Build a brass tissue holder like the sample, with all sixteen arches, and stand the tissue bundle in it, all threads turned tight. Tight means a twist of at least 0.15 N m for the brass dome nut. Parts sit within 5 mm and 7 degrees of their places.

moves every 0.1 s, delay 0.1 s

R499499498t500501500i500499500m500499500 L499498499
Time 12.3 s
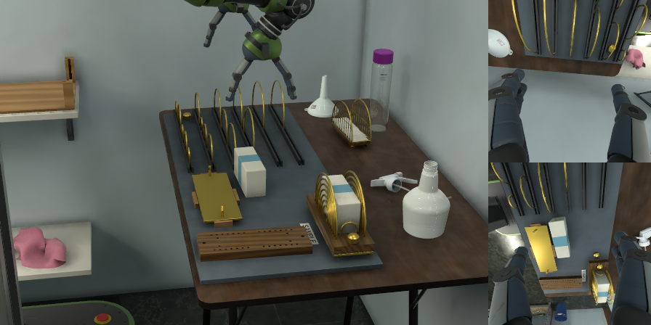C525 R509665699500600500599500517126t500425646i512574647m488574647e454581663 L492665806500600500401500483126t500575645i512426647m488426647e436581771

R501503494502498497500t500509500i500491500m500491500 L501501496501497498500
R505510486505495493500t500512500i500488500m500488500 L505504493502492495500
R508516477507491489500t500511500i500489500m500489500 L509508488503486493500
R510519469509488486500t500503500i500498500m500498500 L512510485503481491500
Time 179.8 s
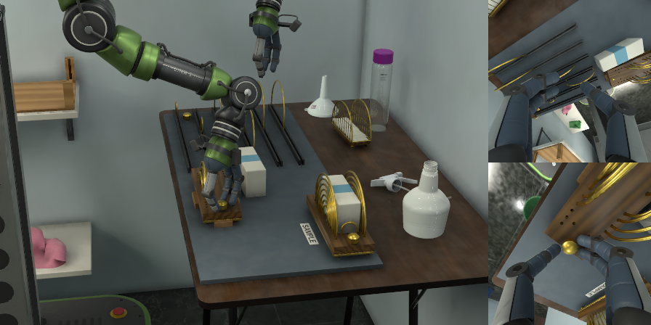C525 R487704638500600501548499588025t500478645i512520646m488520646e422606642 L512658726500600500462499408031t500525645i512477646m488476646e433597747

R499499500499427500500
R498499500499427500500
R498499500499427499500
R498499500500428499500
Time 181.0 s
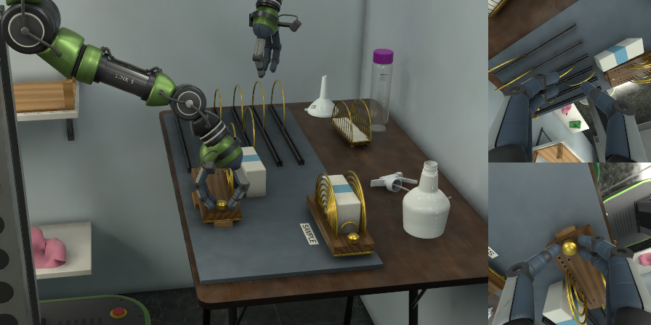C525 R487704638500600500402500519026t500478645i512521646m488521646e394606639 L512658726500600500462499408031t500525645i512477646m488476646e433597747

hold
R499499500
hold
R499499500500504500500t500504500i500496500m500495500
R499499500500512500500
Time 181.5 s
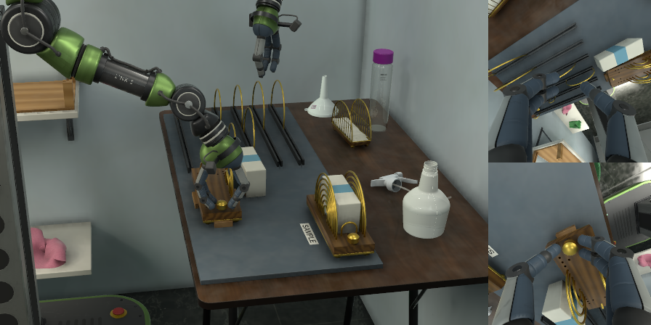C525 R487704638500600500402500518026t500478645i512521646m488521646e394606639 L512658726500600500462499408031t500525645i512477646m488476646e433597747

R499499501500521500500t500504500i500496500
R499499501500530500500t500500501i500501500m500500499
R499500500500539500500t500504498i500498499m500498499
R500500500500547500500t500511496i500493498m500493498
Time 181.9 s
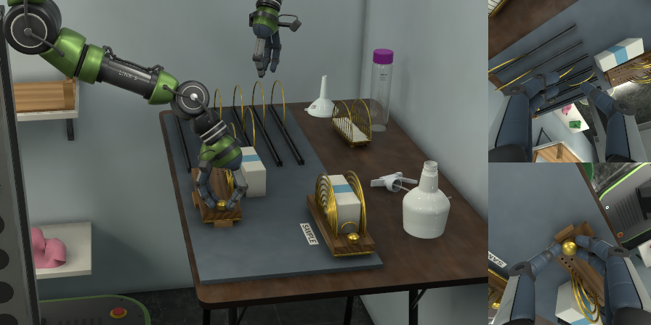C525 R487704638500600500409500541020t500480646i512518646m488517646e395606639 L512658726500600500462499408031t500525645i512477646m488476646e433597747

R500499500499556500500t500516493i500489496m500489496
R499499500499563500500m500491497
R499498500499568500500t500514494i500492497m500490496
R499498500499571500500t500514495m500490497
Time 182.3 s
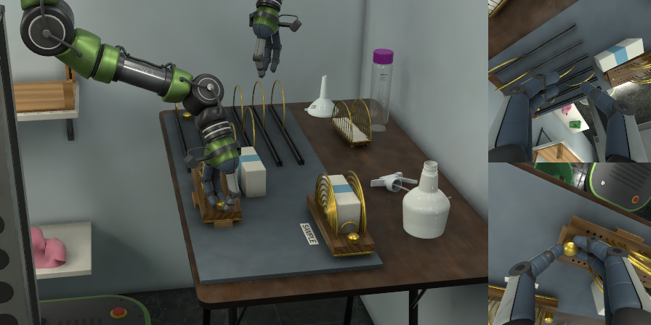C525 R487704638499600501449499586014t500483644i512514645m488514645e402607639 L512658726500600500462499408031t500525645i512477646m488476646e433597747

R499498501499572500500
R500498501499573500500
R500498501500573500500
R500498500500572501500
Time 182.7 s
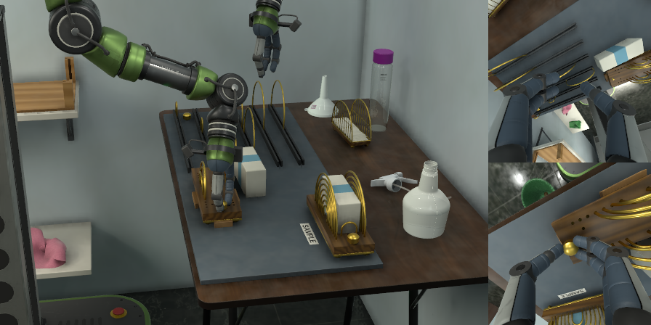C525 R487704638501600500527500596013t500484644i512514645m488514646e415607641 L512658726500600500462499408031t500525645i512477646m488476646e433597747

R500497500500572501500
R501497500500572501500
R501497500500573501500
R501498500501573500500
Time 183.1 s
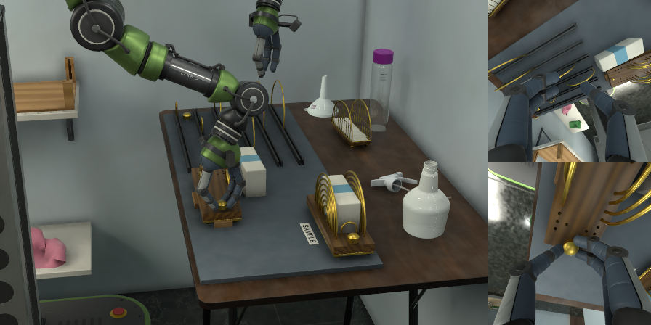C525 R487704638500600500588500547013t500484644i512514645m488514646e426605641 L512658726500600500462499408031t500525645i512477646m488476646e433597747

R501498499501573500500
R501498499501573500500
R501498499501573500500
R501498499501573500500
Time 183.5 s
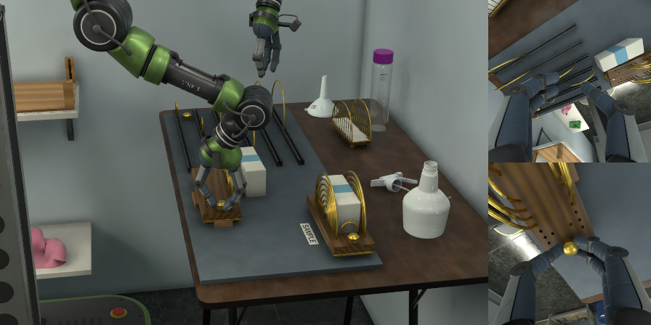C525 R487704638500600500595500469013t500484644i512514645m488514646e429605639 L512658726500600499462499408031t500525645i512477646m488476646e433597747

R500498499500573499500
R500497498500573499500
R500497498500573499500
R500498498501574499500
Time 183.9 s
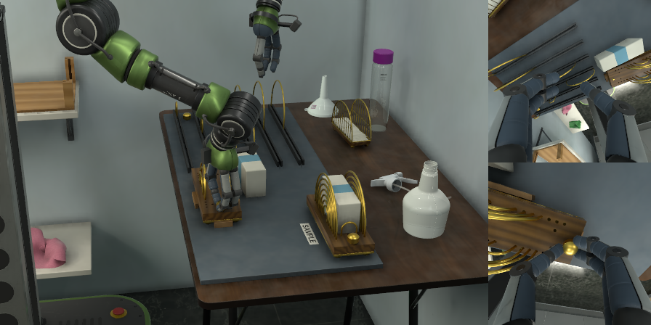C525 R487704638499600499543500410013t500483645i512514645m488513646e422606637 L512658726500600499462499408031t500525645i512477646m488476646e433597747

R500498498501574498500
R499498498500574498500
R499497498500572498500
R499497499500570498500t500513495i500494498m500492497
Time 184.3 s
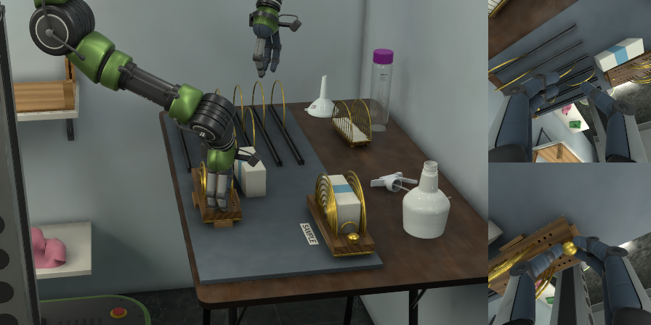C525 R487704638499600500464499407013t500483645i512513645m488513646e409607639 L512658726500600499462499408031t500525645i512477646m488476646e433597747

R499497499500564498500
R499498499500557498500
R499498499500549498500
R498497499499541498500t500513495i500495498m500493497
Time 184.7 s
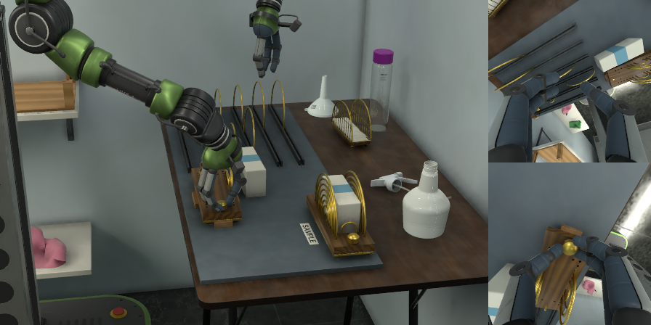C525 R487704638498600500413499451013t500483645i512513645m488513646e398607641 L512658726500600500462499408031t500525645i512477646m488476646e433597747

R499497499499531498500t500512495
hold
hold
hold
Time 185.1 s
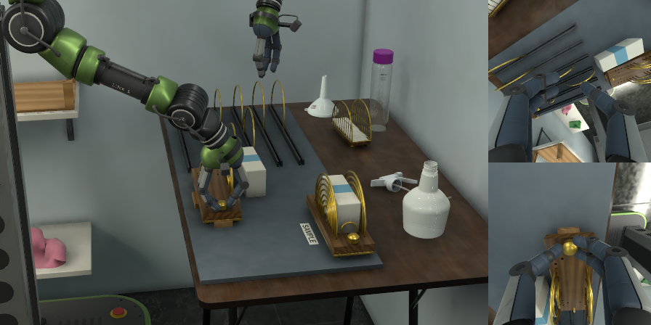C525 R487704638499600500402499482014t500483645i512513645m488513646e395606641 L512658726500600500462499408031t500525645i512477646m488476646e433597747

Rt500513495m500492496
hold
R499499500500500500500
hold
hold
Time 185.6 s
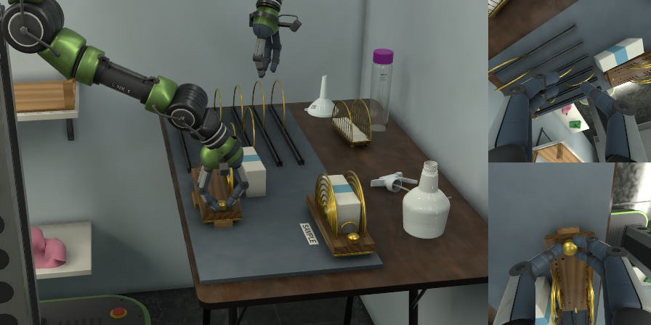C525 R487705638499600500401499483013t500483645i512513645m488513645e394606641 L512658726500600500462499408031t500525645i512477646m488476646e433597747

hold
R498498499499490499500t500511495m500493497
R498497499499478499500t500505498i500498499m500497499
R498497499500464499500t500499500i500501500m500501500
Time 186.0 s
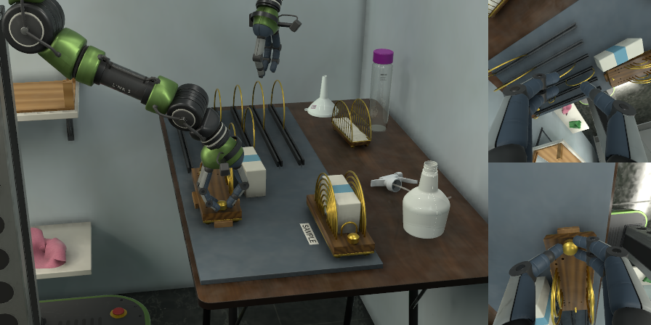C525 R487705638499600500402499481013t500483645i512513645m488513645e395606641 L512658726500600500462499408031t500525645i512477646m488476646e433597747

R499497499500454499500t500499500i500502500m500502500
R499497499501443499500t500498500i500504500m500504500
R500498500501435498500
R501498500501430499500
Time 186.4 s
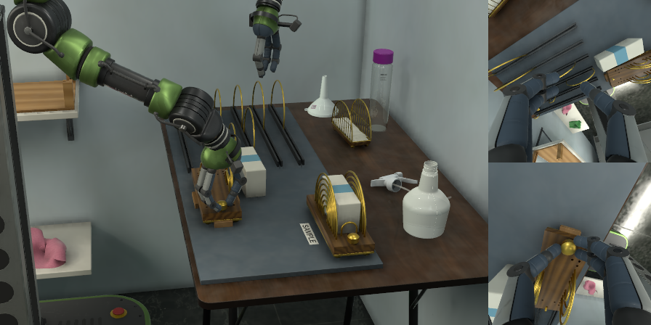C525 R487704638499600499420498440019t500479645i512515645m488515645e398607641 L512658726500600500462499408031t500525645i512477646m488476646e433597747

R501499500501428499500
R501499500501427500500t500501499
R500499500501427501500
R499498501501427501500 L499499500
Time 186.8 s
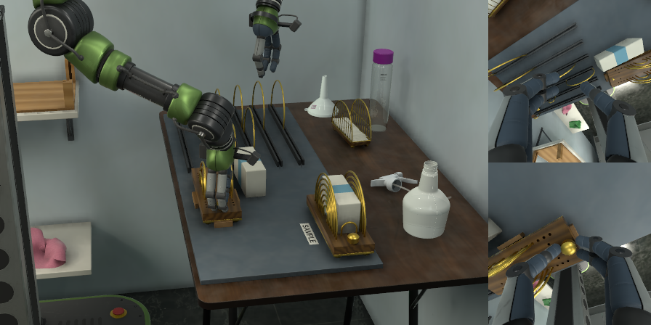C525 R487704638501600499487499401022t500478645i512517645m488517645e410607639 L512658726500600500462499408031t500525645i512477646m488476646e433597747

R499498501501427501500
R499498501500427501500
R499498500500427501500t500501500
R499498500500427501500
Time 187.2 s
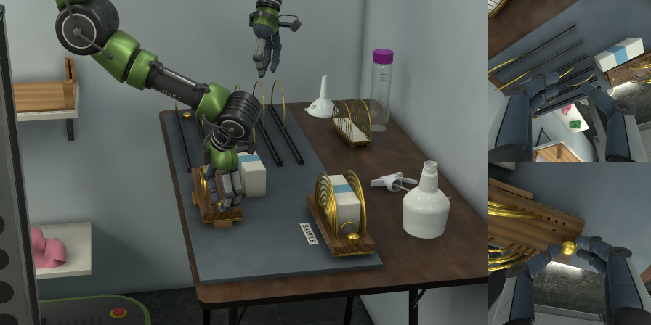C525 R487704638501600500564499423022t500478644i512517645m488517645e423606637 L512658726500600500462499408031t500525645i512477646m488476646e433597747

R499499501500427501500
R499499501500427501500t500501500
R499499501500427501500
R499498501499427501500
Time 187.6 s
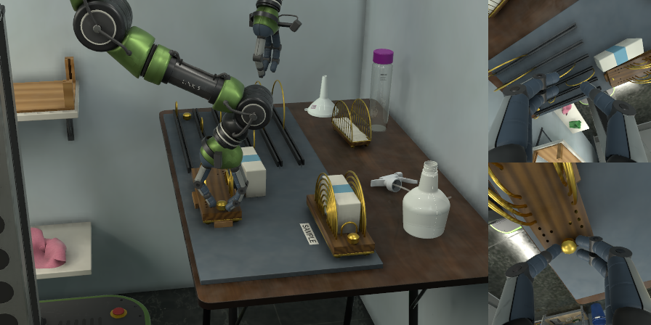C525 R487704638501600500600499494022t500479645i512517645m488517645e429605639 L512658726500600500462499408031t500525645i512477646m488476646e433597747

R499499501499427500500
R498499501499427500500
R498499500500427500500t500499500
R498499500499427500500
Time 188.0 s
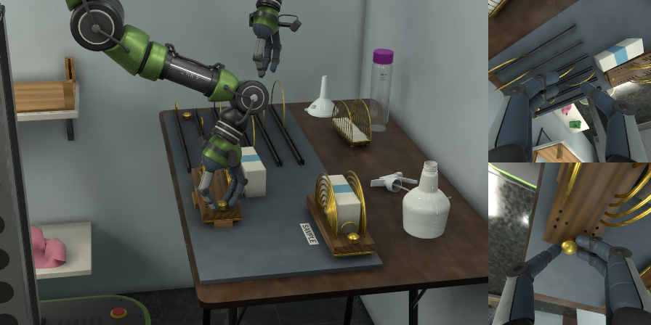C525 R487704638500600500572499569021t500479645i512517645m488517645e425606642 L512658726500600500462499408031t500525645i512477646m488476646e433597747

R498499500499427500500t500500501i500501500m500502500
R498499500499427500500t500500501i500503501m500503501
R498499500500427500500m500503501
R498499500500427499500t500499500i500503501
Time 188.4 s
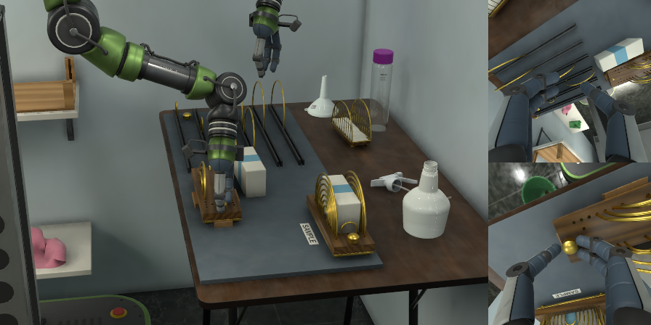C525 R487704638499600500499500600023t500478645i512518645m488519645e412607641 L512658726500600500462499408031t500525645i512477646m488476646e433597747

R499499500500428499500
R499499500500433499500m500501500
R499499500500440499500
R499499499500448498500
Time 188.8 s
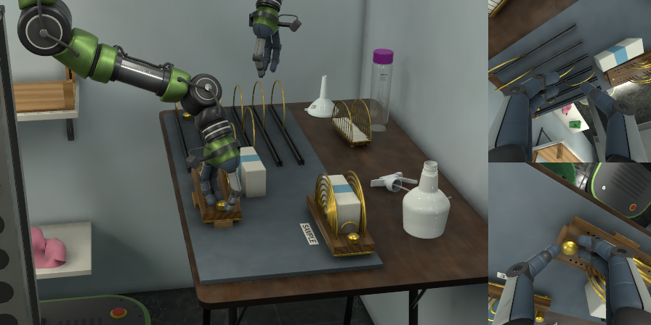C525 R487704638498600500427499568026t500478645i512521646m488521646e400607639 L512658726500600500462499408031t500525645i512477646m488476646e433597747

R500499499500456498500
R500499499500471498500
R501498499500484498500
hold
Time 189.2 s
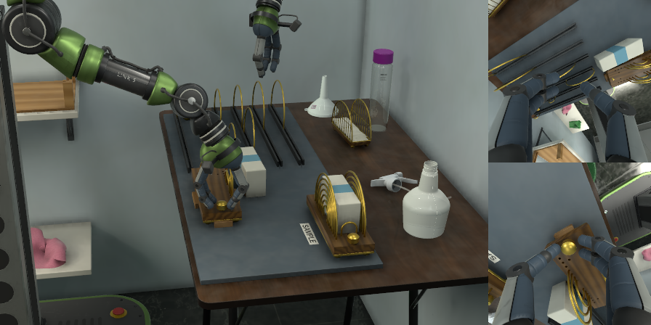C525 R487704638499600500403499523026t500478645i512521646m488521646e394606639 L512658726500600500462499408031t500525645i512477646m488476646e433596747

hold
R499500500
hold
R499500500500505500500t500505500i500496500m500496500
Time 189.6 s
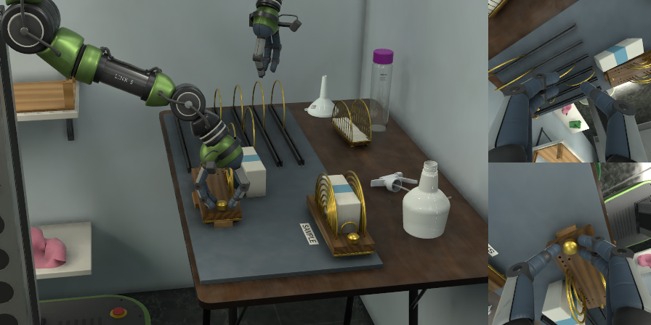C525 R487704638500600500402500518026t500478645i512521646m488521646e394606639 L512658726500600500462499408031t500525645i512477646m488476646e433596747

R499499500500512500500
R499499500500522500500t500505500i500496500m500496500
R499499500500530500500t500501500i500501500m500501500
R500499500499539500500t500504498i500498499m500498499
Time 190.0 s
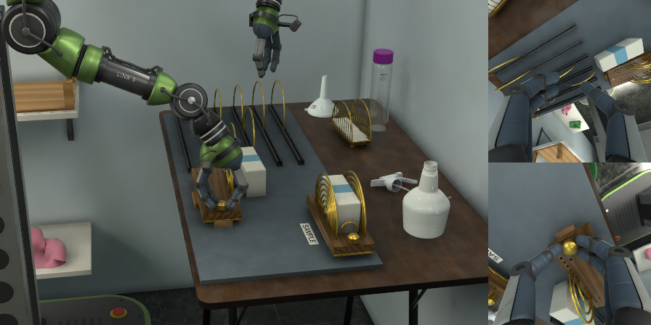C525 R487704638500600500405500532019t500481646i512517646m488517646e394606639 L512658726500600500462499408031t500525645i512477646m488476646e433597747

R500499500499547500500t500510496i500494498m500494498
R500499500499555500500t500515493i500489496m500490496
R499499500500563500500m500491497
R499499500500568500500t500514494i500491497m500491497
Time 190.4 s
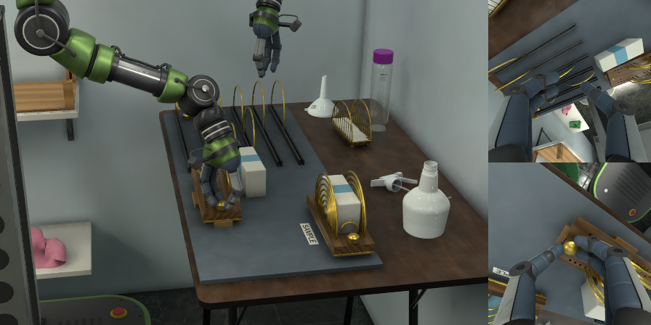C525 R487704638499600500434499575014t500484644i512515645m488515645e399607639 L512658726500600500462499408031t500525645i512477646m488476646e433597747

R499498501499571500500
R500498501499572500500t500513495m500490497
R500498501499573500500
R500498501500573500500
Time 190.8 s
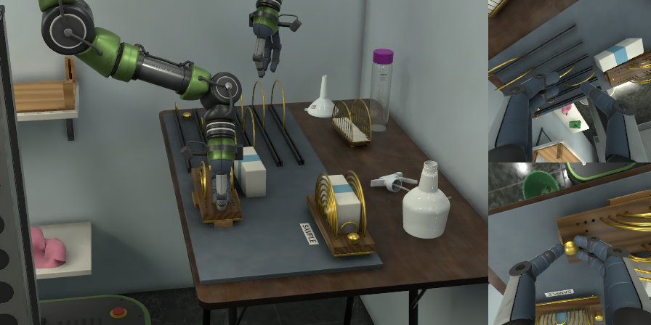C525 R487704638500600500507500600014t500484644i512515645m488515645e412607641 L512658726500600500462499408031t500525645i512477646m488476646e433597747

R501498501500573501500
R501498501501572501500
R501498500501572501500
R501498500501572500500
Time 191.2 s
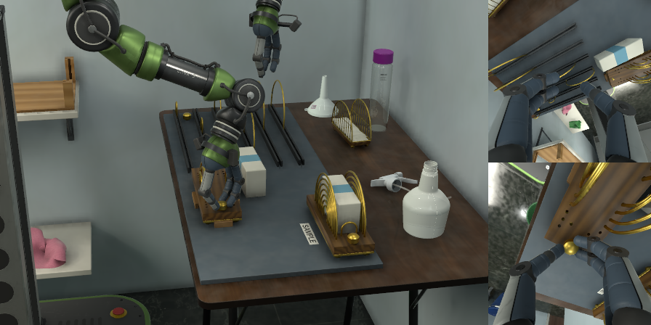C525 R487704638500600500577500564014t500484644i512514645m488515645e424606642 L512658726500600500462499408031t500525645i512477646m488476646e433597747

R502498500500573500500
R502498499500573500500
R502498499501573500500
R502499499501573500500
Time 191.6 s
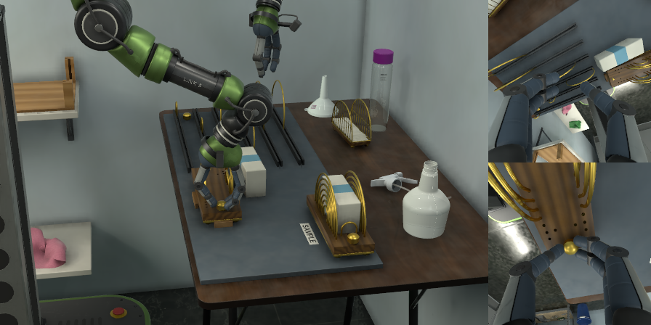C525 R487704638500600499599500489014t500484644i512514645m488515645e429605639 L512658726500600499462499408031t500525645i512477646m488476646e433597747

R501499498501573499500
R501499498501574499500
R501498498501574499500
R500498498501574499500
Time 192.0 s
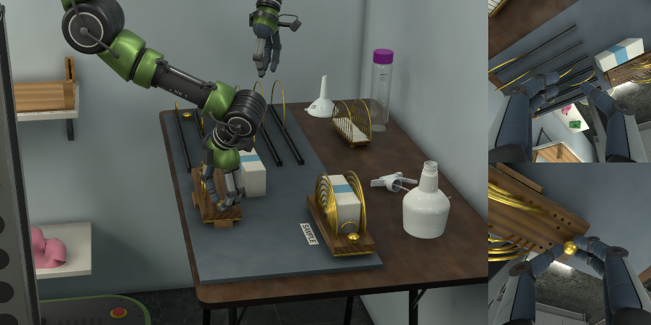C525 R487704638499600499561500420014t500483644i512514645m488514645e425606637 L512658726500600499462499408031t500525645i512477646m488476646e433597747

R500498498500574499500
R500499498500574499500
R500499498500574498500
R499499498500572498500
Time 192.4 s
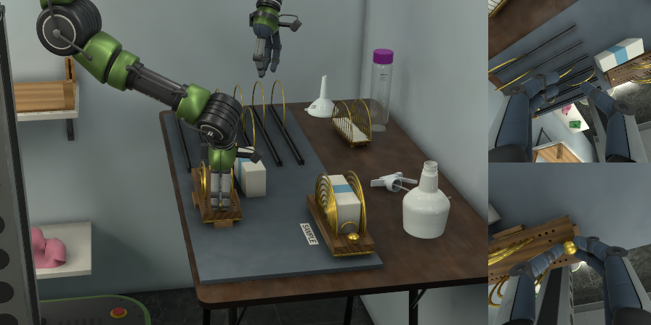C525 R487704638498600500484499401014t500483644i512513645m488514645e412607639 L512658726500600499462499408031t500525645i512477646m488476646e433597747

R499498498500570498500
R499498499500564498500
R499499499500557498500
R499499499499549498500
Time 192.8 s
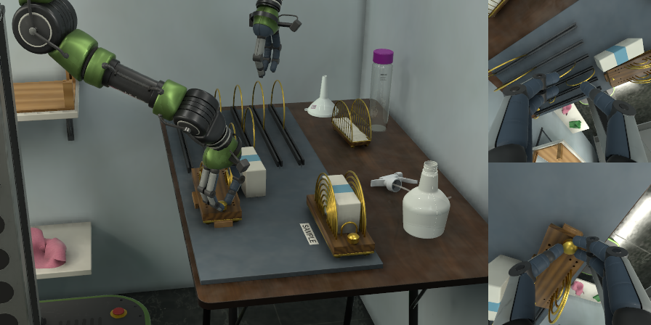C525 R487704638498600500421499439014t500483644i512513645m488514645e400607641 L512658726500600499462499408031t500525645i512477646m488476646e433597747

R499499499499541498500
R499498499499531498500
hold
R499498499500509498500
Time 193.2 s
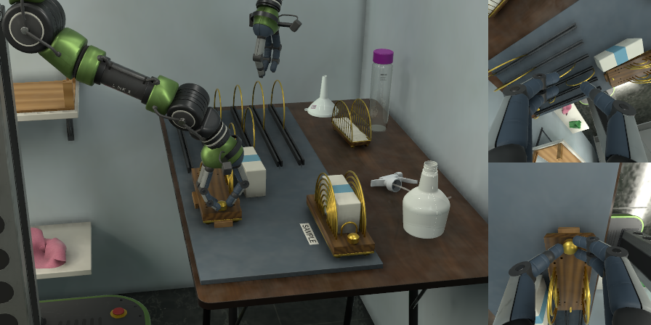C525 R487704638499600500402499479014t500483644i512513645m488514645e395606641 L512658726500600499462499408031t500525645i512477646m488476646e433597747

hold
hold
hold
R499499499500490500500t500511496i500495498m500494497
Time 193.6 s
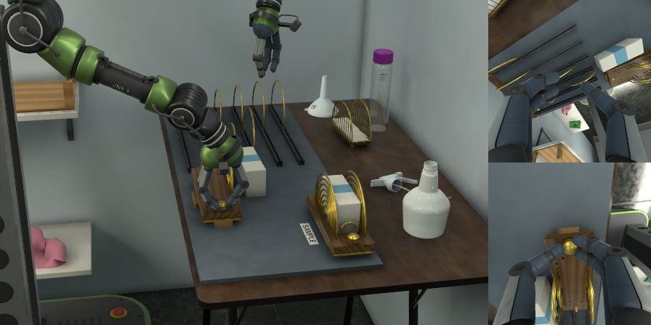C525 R487704638500600500401500483014t500483644i512513645m488514645e394606641 L512658726500600500462499408031t500525645i512477646m488476646e433597747

R499499499500478500500t500504499i500498499m500498499
R499499499500464500500t500499500i500501500m500501500
R499499499500454499500t500498500i500502500m500502500
R499499499500444499500t500498499i500503500m500503500
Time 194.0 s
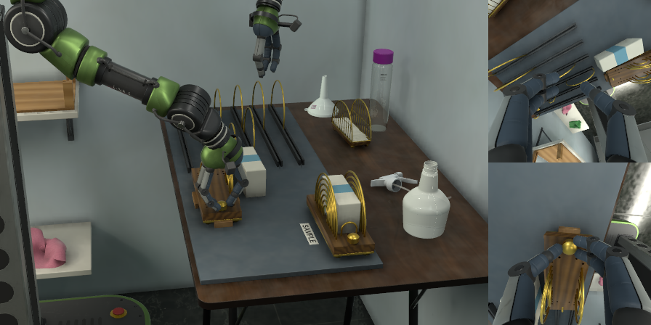C525 R487704638498600500409499460017t500480645i512514645m488515645e396607641 L512658726500600500462499408031t500525645i512477646m488476646e433597747

R500499500501436498500
R501498500501431499500m500502500
R501498501501429499500
R500498501501428500500
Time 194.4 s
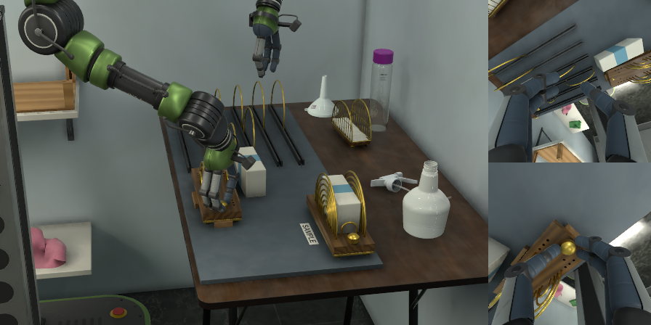C525 R487704638500600499457499410022t500478644i512517645m488517645e404607641 L512658726500600500462499408031t500525645i512477646m488476646e433597747

R500498500501428500500t500502500
R500498500501428501500
R500499500501428501500
R499499500500428501500
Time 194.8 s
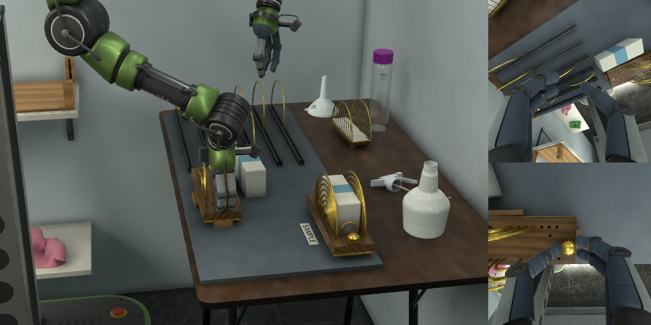C525 R487704638501600500535499406021t500479644i512517645m488518645e417607638 L512658726500600500462499408031t500525645i512477646m488476646e433597747

R499499500500428501500
R499498501500428501500
R499498501500428501500
R500499501499428501500
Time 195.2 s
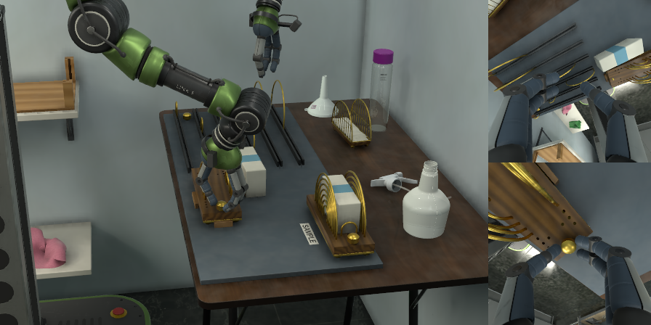C525 R487704638501600501592500461021t500479644i512517645m488518645e427605637 L512658726500600500462499408031t500525645i512477646m488476646e433597747

R499499501499428500500
R499499501499428500500
R499499501500428500500
R499499500499428501500
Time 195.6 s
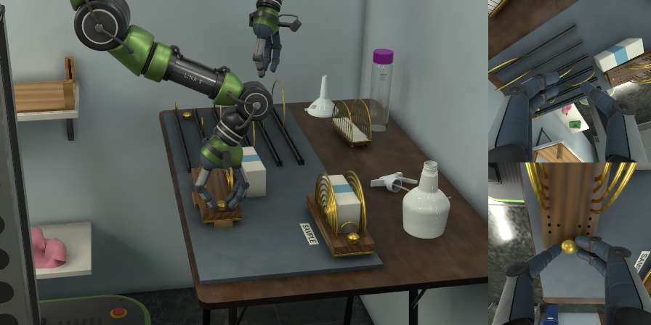C525 R487704638501600500592499539021t500479644i512517645m488518645e429605640 L512658726500600500462499408031t500525645i512477646m488476646e433597747

R499499500499428501500
R499499500499429500500
R498499500499430500500
R498499500499437500500t500499500
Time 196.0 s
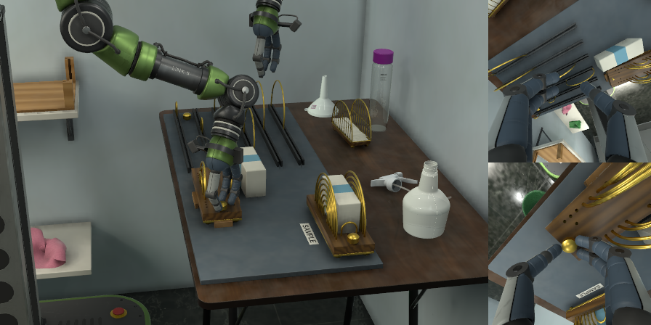C525 R488704638500600500536500593021t500480644i512517645m488518645e421606642 L512658726500600500462499408031t500525645i512477646m488476646e433597747

R498499500499447500500
R498499500500466500500t500501500
R498499500500482499500t500501500
hold
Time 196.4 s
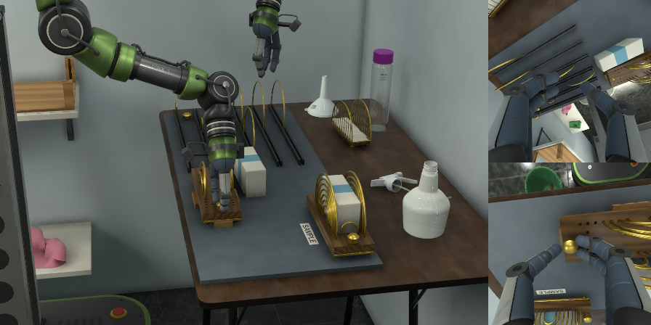C525 R487704638499600500481500598021t500480644i512517645m488518645e410607640 L512658726500600500462499408031t500525645i512477646m488476646e433597747

Rt500499501i500502501m500502501
R499499500500500500500i500503501m500503501
hold
Rt500499500i500502500
Rt500499500i500502500
R499500500500504500500t500504500i500496500m500496500
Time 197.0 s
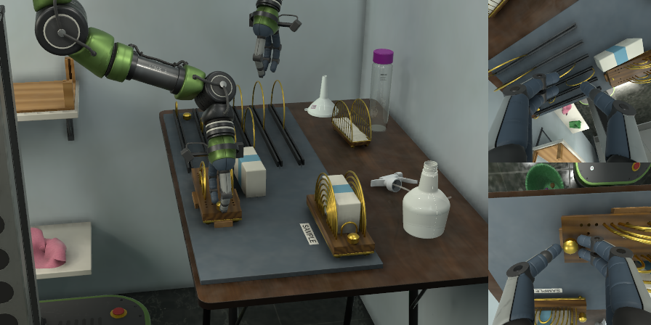C525 R487704638500600500478500598024t500479645i512520646m488520646e408607640 L512658726500600500462499408031t500525645i512477646m488476646e433597747

R498500500500512500500i500496500
R498500501500522500500t500504500m500496500
R499499501500533500500t500501500i500500501m500499500
R499499501500545500500t500506498i500497499m500496499
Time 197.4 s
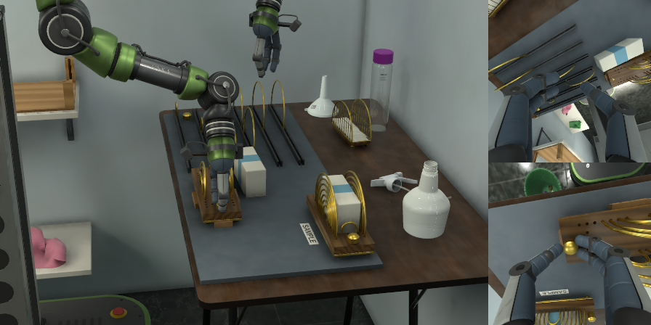C525 R487704638500600500493500600018t500481645i512517646m488517646e410607640 L512658726500600500462499408031t500525645i512477646m488476646e433597747

R499499500500555500500t500512495i500492497m500491497
R499499500500563500500t500515494i500490496m500489496
R499499501500567500500
R499499501500569501500t500514495i500490497m500489496
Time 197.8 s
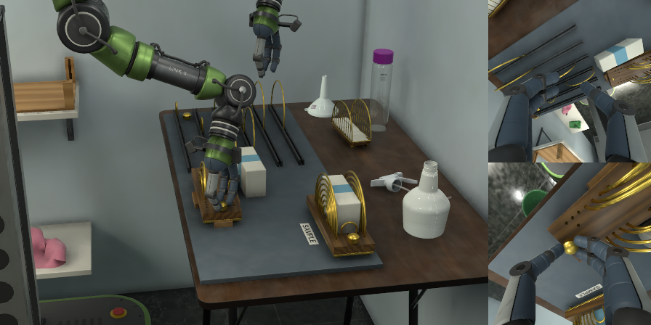C525 R487704638501600500551499586014t500484644i512515645m488515646e419607642 L512658726500600500462499408031t500525645i512477646m488476646e433597747

R500499500500569501500
R500499500500570501500i500491497
R500499500500570501500
R500499500501570500500
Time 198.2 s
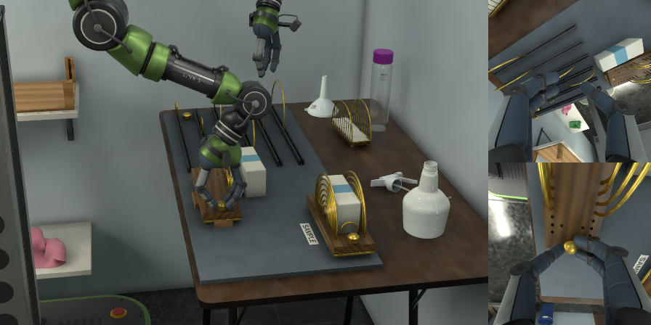C525 R487704638500600500597500525013t500484644i512514646m488515646e428605641 L512658726500600499462499408031t500525645i512477646m488476646e433597747

R500499499501570500500
R500499499501570500500
R500499499500570500500t500513495m500491497
R500500499500570500500
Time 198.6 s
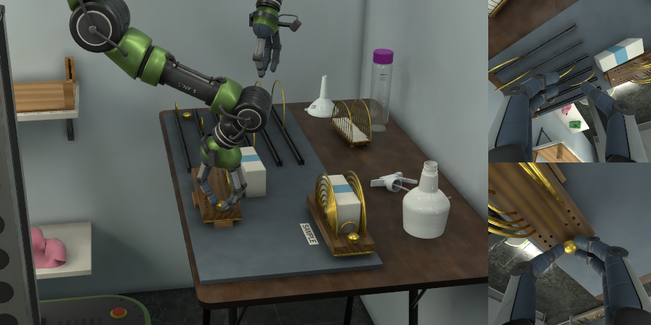C525 R487704638500600500587500450013t500484644i512514646m488514646e428605638 L512658726500600499462499408031t500525645i512477646m488476646e433597747

R500500499500571499500t500512495i500492497m500492497
R499500499500571499500t500508497i500495498m500496498
R499501499500571499500t500504499i500499500m500499500
R499501499500571499500t500502500i500501501m500502501
